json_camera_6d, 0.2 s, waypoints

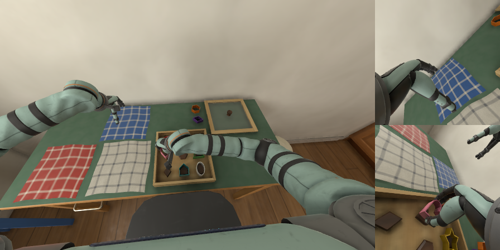R -105 122 597, -1 59 81, -80 -49 35, 43, tips 13 11 105, 18 66 105, 3 67 105. L -294 -52 561, 0 59 81, 9 80 -59, 81, tips 13 10 103, 18 -89 104, 3 -90 105. Base. Head -5 50. Camera 1422, 1 -59 -81
{"right": {"position": [-0.105, 0.122, 0.597], "rotation": [-0.606, 0.639, -0.474, -0.796, -0.493, 0.352], "gripper": 0.043, "thumb": [0.013, 0.011, 0.105], "index": [0.018, 0.066, 0.105], "middle": [0.003, 0.067, 0.105]}, "left": {"position": [-0.294, -0.052, 0.561], "rotation": [0.996, -0.069, 0.055, 0.088, 0.803, -0.590], "gripper": 0.081, "thumb": [0.013, 0.010, 0.103], "index": [0.018, -0.089, 0.104], "middle": [0.003, -0.090, 0.105]}, "base": [0.000, 0.000, 0.000], "head": [-0.088, 0.872]}

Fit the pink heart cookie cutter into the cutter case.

{"right": {"position": [-0.105, 0.124, 0.601], "rotation": [-0.595, 0.645, -0.479, -0.804, -0.484, 0.347], "gripper": 0.028, "thumb": [0.014, 0.025, 0.103], "index": [0.018, 0.059, 0.104], "middle": [0.003, 0.061, 0.104]}, "left": {"position": [-0.294, -0.052, 0.561], "rotation": [0.996, -0.069, 0.056, 0.088, 0.803, -0.590], "gripper": 0.081, "thumb": [0.013, 0.010, 0.103], "index": [0.018, -0.089, 0.104], "middle": [0.003, -0.090, 0.105]}, "base": [0.000, 0.000, 0.000], "head": [-0.088, 0.871]}
